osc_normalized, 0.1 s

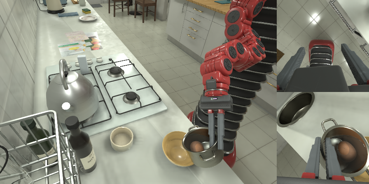R 733 -227 142, 82 19 -53, -12 -86 -50, 9. L 617 -2 299, 0 0 -100, 14 -99 0, 80. Camera 1034 -361 539, -71 -24 -66, -35 94 4

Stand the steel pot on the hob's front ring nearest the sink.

[-0.001, -0.005, 0.006, 0.017, -0.011, 0.003, 1.00, 0.000, 0.000, 0.000, 0.000, 0.000, 0.000, -1.00]
